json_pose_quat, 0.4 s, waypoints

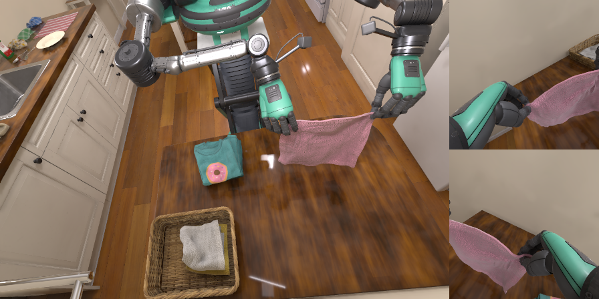R 474 124 1060, 6 24 -97, 100 -4 5, 0, tips 15 49 121, 23 57 126, 3 55 126, -13 48 122, -28 51 109. L 478 343 1060, 3 -25 -97, -100 4 -4, 0, tips 21 -47 121, 24 -57 126, 4 -49 122, -12 -50 121, -27 -52 109. Base. Camera 853 16 1556, -56 -13 -82, 7 98 -20
{"right": {"position": [0.474, 0.124, 1.060], "rotation": [0.065, -0.714, -0.689, -0.107], "gripper": 0.000, "thumb": [0.015, 0.049, 0.121], "index": [0.023, 0.057, 0.126], "middle": [0.003, 0.055, 0.126], "ring": [-0.013, 0.048, 0.122], "little": [-0.028, 0.051, 0.109]}, "left": {"position": [0.478, 0.343, 1.060], "rotation": [0.077, 0.686, -0.717, 0.099], "gripper": 0.000, "thumb": [0.021, -0.047, 0.121], "index": [0.024, -0.057, 0.126], "middle": [0.004, -0.049, 0.122], "ring": [-0.012, -0.050, 0.121], "little": [-0.027, -0.052, 0.109]}, "base": [0.000, 0.000, 0.000]}

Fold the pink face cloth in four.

{"right": {"position": [0.485, 0.121, 1.051], "rotation": [0.074, -0.715, -0.689, -0.097], "thumb": [0.020, 0.075, 0.105], "index": [0.020, 0.034, 0.116], "middle": [0.005, 0.044, 0.120], "little": [-0.027, 0.052, 0.109]}, "left": {"position": [0.489, 0.344, 1.058], "rotation": [0.086, 0.690, -0.713, 0.092], "thumb": [0.020, -0.074, 0.105], "index": [0.019, -0.035, 0.116], "middle": [0.005, -0.046, 0.120]}}
